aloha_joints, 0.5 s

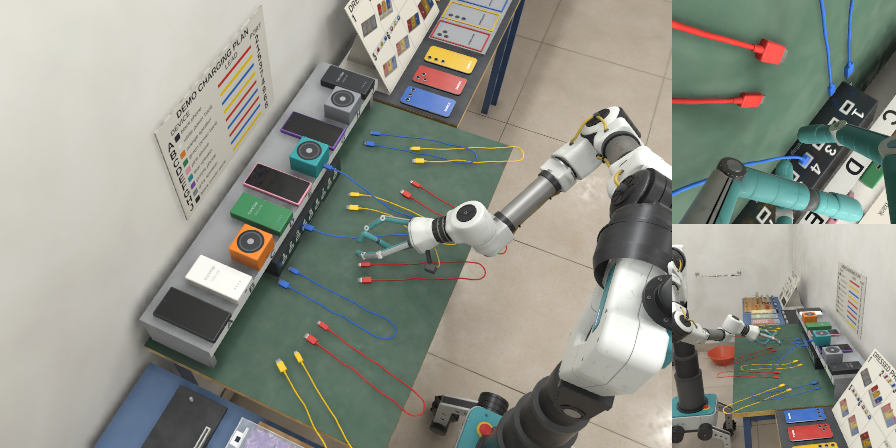R joints 20 63 -71 120 -24 -41 85, 535 -180 50, 79 26 -56, 53 17 83, 49, tips 0 53 154, 17 10 199, -17 10 199. Torso joints 433. Base. Camera 223 572 1385, 25 -49 -83, -90 -44 -1
[0.355, 1.096, -1.247, 2.095, -0.421, -0.711, 1.489, 0.28, 0.000, 0.053, 0.154, 0.017, 0.010, 0.199, -0.017, 0.010, 0.199, 0.433, 0.000, 0.000, 0.000]

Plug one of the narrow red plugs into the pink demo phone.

[0.253, 1.219, -1.224, 2.099, -0.641, -0.483, 1.606, 0.28, 0.000, 0.053, 0.154, 0.017, 0.011, 0.199, -0.017, 0.010, 0.199, 0.434, 0.000, 0.000, 0.000]
